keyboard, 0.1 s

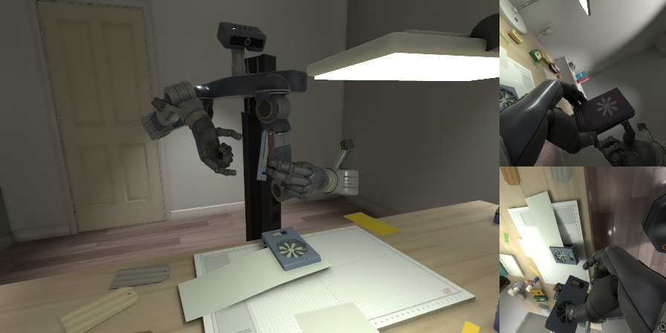R -40 90 576, 84 17 -51, -19 98 2, 47, tips 15 5 124, 15 90 125, 6 44 75, -10 40 66, -22 39 60. L 52 115 561, -95 -29 9, 9 0 100, 49, tips 16 -16 124, 24 -80 125, 6 -80 125, -10 -43 56, -22 -42 51. Camera 1024, -1 20 98, 100 3 0

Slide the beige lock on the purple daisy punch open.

R> x4 thumb 0 5 0 index 0 -5 0 L> d2 f1 s1 l1 x15
